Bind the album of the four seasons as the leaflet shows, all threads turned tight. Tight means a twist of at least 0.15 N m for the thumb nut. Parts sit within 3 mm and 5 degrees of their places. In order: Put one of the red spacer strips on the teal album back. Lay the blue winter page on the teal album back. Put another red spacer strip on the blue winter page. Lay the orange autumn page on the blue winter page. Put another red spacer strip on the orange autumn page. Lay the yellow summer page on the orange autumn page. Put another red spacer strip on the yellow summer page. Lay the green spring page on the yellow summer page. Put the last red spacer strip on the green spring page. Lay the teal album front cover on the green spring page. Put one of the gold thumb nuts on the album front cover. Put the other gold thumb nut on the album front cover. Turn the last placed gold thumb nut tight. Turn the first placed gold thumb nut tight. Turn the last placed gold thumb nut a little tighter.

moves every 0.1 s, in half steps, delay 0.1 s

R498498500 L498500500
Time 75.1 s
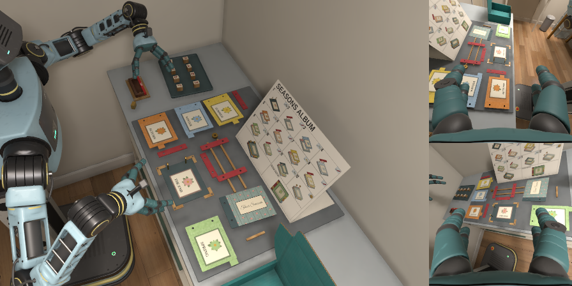C553 R469706366545557569558540429112t519434631i519566631m481566631r481434631e400734309 L456713490532557424413486452112t519566631i519434631m481434631r481566631e374723538

Rt500498499i500503499m500503499r500497499
Rt500490495i500511495m500511495r500489495
Rt500480489i500520489m500520489r500480489
Rt500476484i500525484m500525484r500475484
Rt500481486i500520485m500520485r500480485
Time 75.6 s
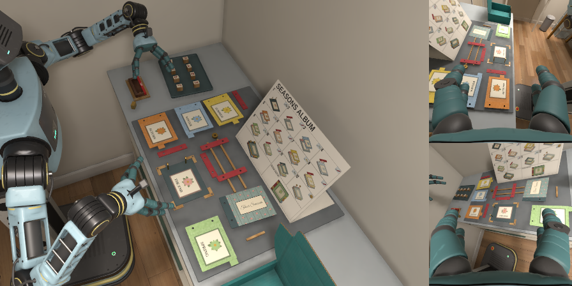C553 R469706366545557569558540429112t519420624i519578625m481578625r481422625e400734309 L456713490532557424413486452112t519566631i519434631m481434631r481566631e374723538

Rt500489491
hold
hold
Rt500501501i500499500m500499500r500501500
Rt500514509i500487508m500487508r500513508
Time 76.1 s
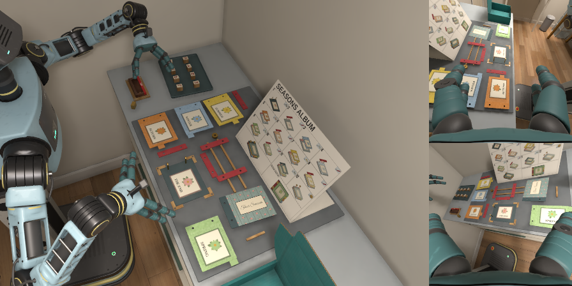C553 R469706366545557569558540429112t519405613i519594613m481594613r481406613e400734309 L456713490532557424413486452112t519566631i519434631m481434631r481566631e374723538

hold
Rt500512507i500488507m500488507r500512507
Rt500511507i500488507m500488507r500512507
Rt500512508i500488508m500488508r500512508
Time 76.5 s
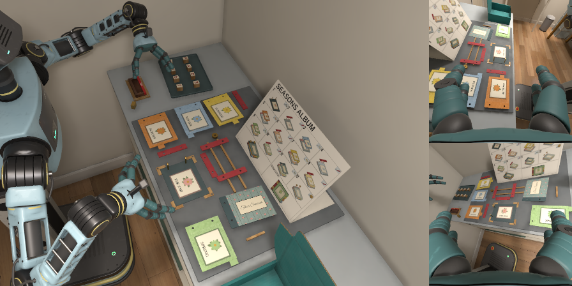C553 R469706366545557569558540429112t519419621i519583621m481583621r481417621e400734309 L456713490532557424413486452112t519566631i519434631m481434631r481566631e374723538

Rt500511508i500488508m500488508r500512508
Rt500512505i500489506m500489506r500511506
Rt500513503i500488504m500488504r500512504
Rt500513501i500488502m500488502r500512502
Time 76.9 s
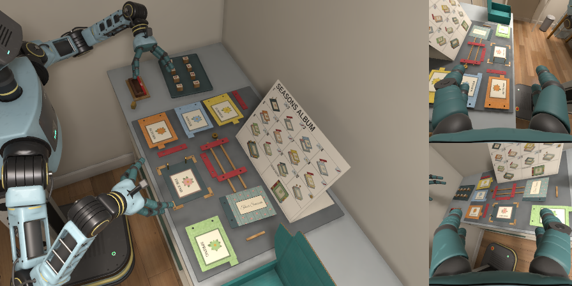C553 R469706366545557569558540429112t519432630i519570629m481570629r481430629e400734309 L456713490532557424413486452112t519566631i519434631m481434631r481566631e374723538

Rt500512500i500488501m500488501r500512501
Rt500511500i500488500m500488500r500512500
Rt500511500i500488500m500488500r500512500
Rt500512500i500489500m500489500r500511500
